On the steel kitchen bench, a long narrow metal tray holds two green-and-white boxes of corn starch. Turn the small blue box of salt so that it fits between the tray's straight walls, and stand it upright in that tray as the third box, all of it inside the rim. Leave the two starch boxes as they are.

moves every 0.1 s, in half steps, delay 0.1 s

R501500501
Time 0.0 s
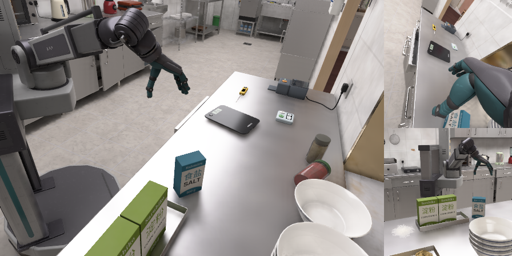C533 R484587430500600500585500552093t515490622i521603619m504605623r487605619l472602598e444545427

R504500498499500499500
R507500493496500499500
R513500480493500499500
R519500465489500498500
R528504450487500496500
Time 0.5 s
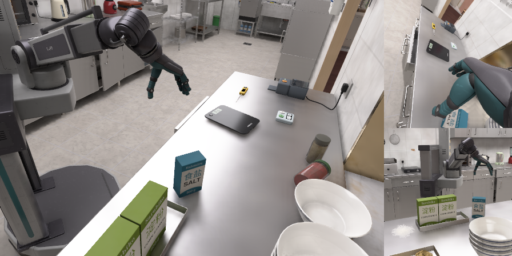C533 R485587428501600498585501552093t515490622i521603619m504605623r487605619l472602598e445544426

R536510435486502495500
R541518424486502495500
R543524419484500496500
R543532419484500496500
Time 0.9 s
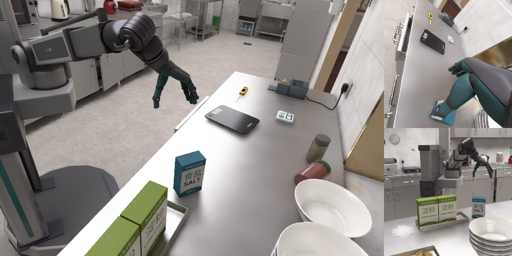C533 R491589414503599488586503551093t515490622i521603619m504605623r487605619l472602598e450545418

R543538419486502495500
R541540421486502495500
R539540429484500493500
R532540442483500495500
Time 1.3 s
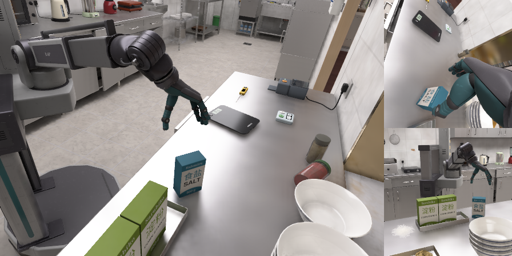C533 R500597396506598479586506550093t515490622i521603619m504605623r487605619l472602598e457551406

R523536458484500496500
R515526475487500496500
R508516488490502496500
R504508496
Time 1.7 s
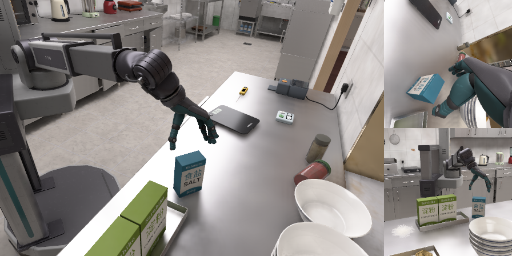C533 R505604386509595469586508550093t515490622i521603619m504605623r487605619l472602598e461557401

R501504501497500500500
hold
hold
hold
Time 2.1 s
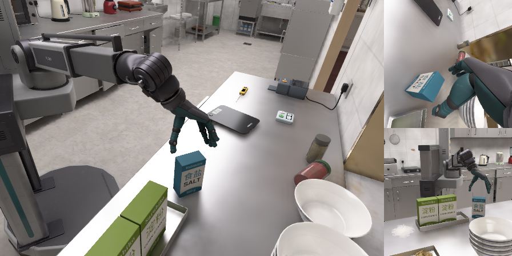C533 R506605385509594467587509549093t515490622i521603619m504605623r487605619l472602598e461559402

hold
R502498504
R503498506
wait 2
R500502503
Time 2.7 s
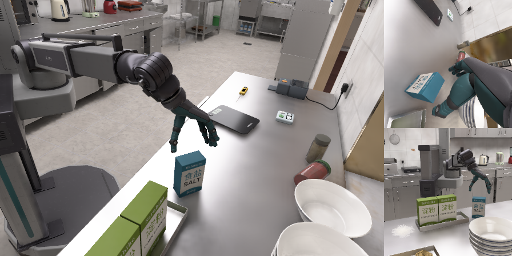C533 R506605385509594467587509549093t515490622i521603619m504605623r487605619l472602598e461558402

R502516504
R502534504
R502552504500502500500
R500562506
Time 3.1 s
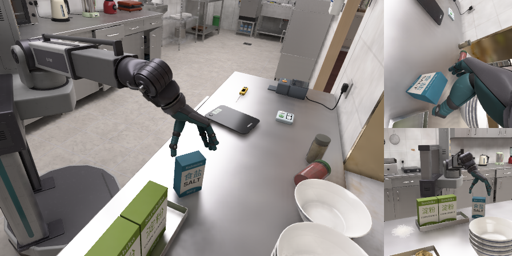C533 R506610385509594467587509549093t515490622i521603619m504605623r487605619l472602598e461562403

R502556504
R502538504
R500518503
hold
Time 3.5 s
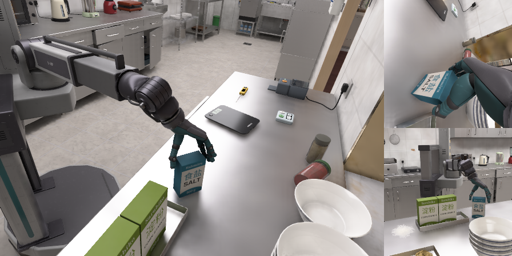C533 R506620386509594467587509548093t515490622i521603619m504605623r487605619l472602598e461571403

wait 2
Rt500503500i500497501m500497500r500497500l500498501
Rt500507500i500494502m500493500r500493500l500495503
Rt500510500i500491503m500490500r500490500l500493504
Rt500511500i500490503m500489500r500489500l500493503
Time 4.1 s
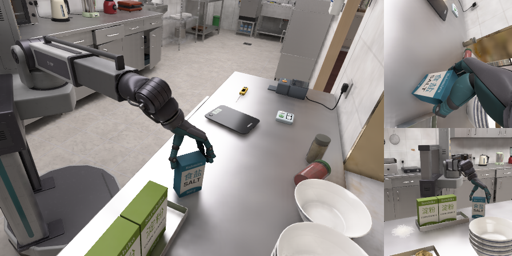C533 R506621386509594467587509548090t515495622i521599620m504601623r488600620l472598600e461572403

Rt500504500i499500500m500501500r500496500l500497502
R501500501t500507501i500498500m500501500r500499500
Rt501518501i499492502m500499501
Rt501528499i500485502m500493500
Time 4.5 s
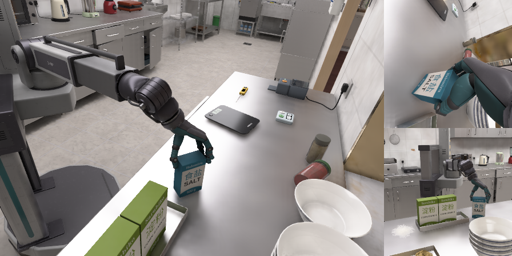C533 R506621386509594467587509548082t515500622i521596621m504597623r488594620l472594602e461572403

R501494501
R501488501t501529497i500484502m500493499r500498500l500498501
R501470501499508499500t502531496i499482502m500489499r500495500l500495502
R499450499499520499500r500493500l500494502
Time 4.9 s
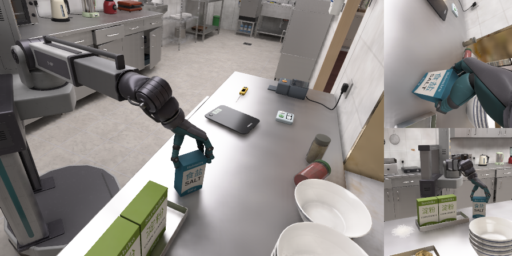C533 R506620385508594466587509548076t515503623i522594622m504593623r488593620l472593603e461571403

R494440492500530500500i499481502r500497500
R491440480500534500500i499483502m500492500r500498500
R486448471500538500500
R482464461500540500500
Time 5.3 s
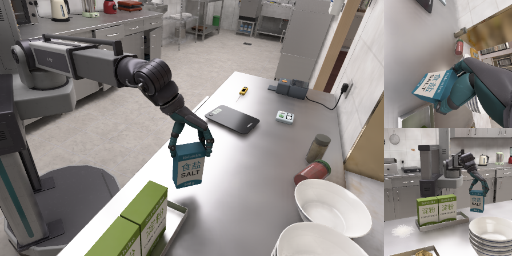C533 R504608382501594465596509528076t515501623i521592622m504591623r487591620l472588605e460562405

R479480455499540499500
R477490454499540499500
R477496454499540501500
R476498453499538501500i499486502m500495500r500496500
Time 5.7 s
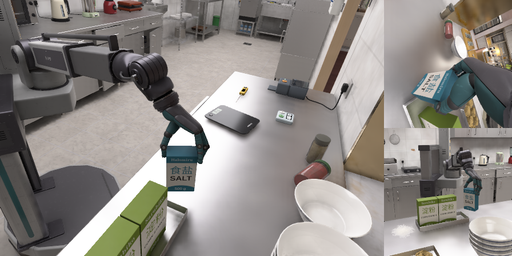C533 R499605372491594467600509499076t515500623i521592622m504590623r487590620l472588605e458559404

R477502454497538500500
R480506457497540500500
R485510464500538500500
R486510471500534500500
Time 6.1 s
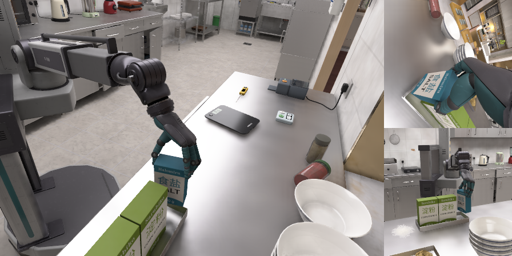C533 R493607361481594471594509467076t515500623i521592622m504590623r487589619l472588605e458560399

R491506480499526501500
R494502489499514501500
R498500496
hold
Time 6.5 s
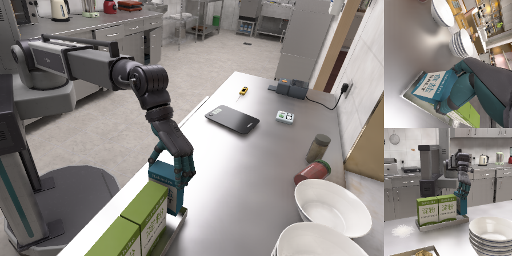C533 R492609358477594474589509456076t515500623i521592622m504590623r487589619l472588605e459561398

R500496503497500500500
hold
R502496504500500500500t500535496r501497500
R502500504
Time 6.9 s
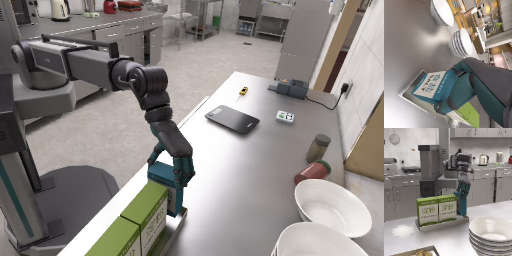C533 R491609358477594473589509456076t515500623i521592622m504590623r487589619l472588605e459562398

R502508504500502503500
R502520504
R503530503497502503500
R501532501
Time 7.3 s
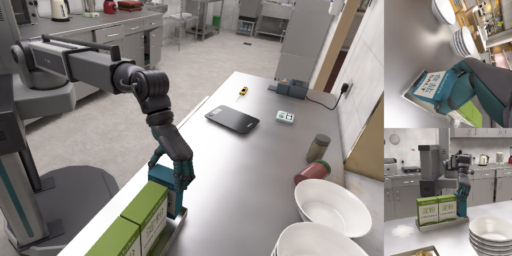C533 R492613358476593473589510455076t515500623i521592622m504590623r488589619l472588605e460564398

R500526503
R500520503
R500512503
R502504504
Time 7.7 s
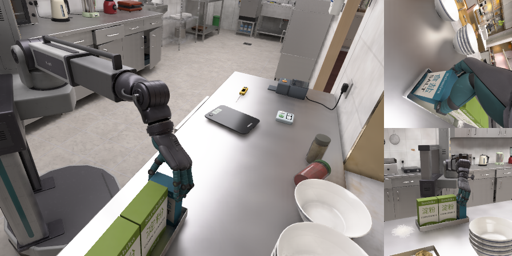C533 R492619358475593473588510455076t515500623i521592622m504590623r488589619l472588605e460570399

Rt501535496i500487502
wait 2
R500500503t501518500i500494501m500498500r500498500
Rt500499500i499500500m499500500r499500500
R500498503i500501500m500501500r500501500
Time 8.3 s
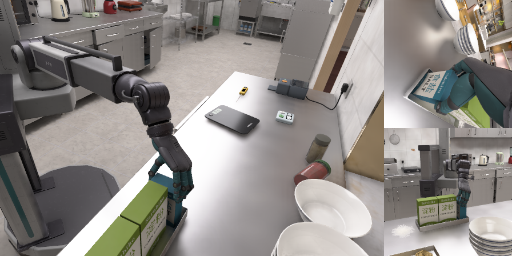C533 R492620358475593473589510455077t514500623i522592622m504591623r487589619l472588605e460571399

Rt500499500i500501500l500501500
R500496503i500501500m500501500r501501500l500502499
R500492503t500499500m500502500r500502500
R500482503t500496500i500504499m500505500r500505500l500504498
R500468503t500492500i500508498m500510500r500510500l500508496
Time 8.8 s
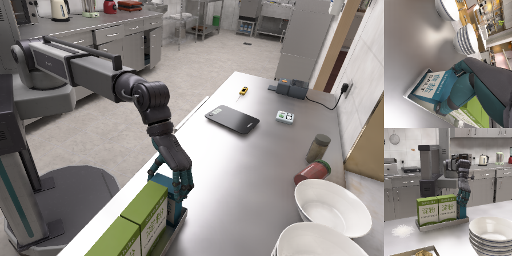C533 R492619358475593473588510455082t515497623i521595622m504592623r488591619l472590604e460570399

R500444503i500510497m500512500r500511501l500509496
R502420504t500496499i500506498l500508496
R498406517t500500499
R495406531r500503499l500503498
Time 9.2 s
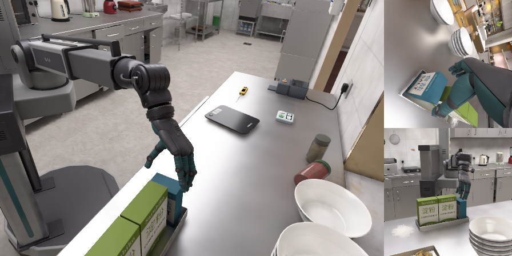C533 R492606358475593472589510455093t515490622i521604619m504604623r487603620l472599600e460561399

R493426540
R493452537
R495476526
hold
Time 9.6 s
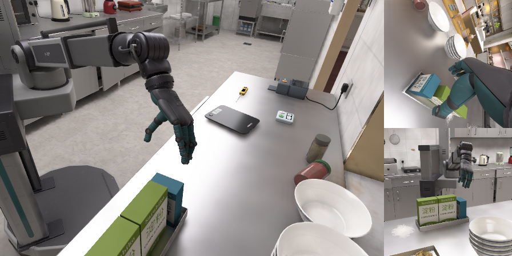C533 R490592365475593472589510455093t515490622i521604619m504605623r487605619l472602598e459548405

hold
hold
hold
hold
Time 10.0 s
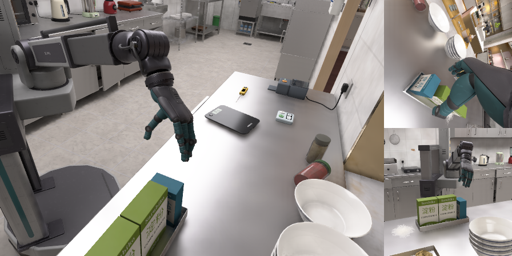C533 R490592366475593473589510455093t515490622i521604619m504605623r487605619l472602598e459547406

hold
hold
hold
hold
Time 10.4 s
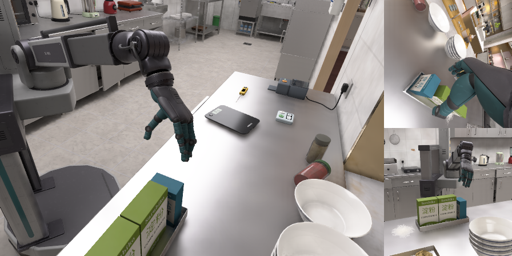C533 R490592366475593473589510455093t515490622i521604619m504605623r487605619l472602598e459547406

done
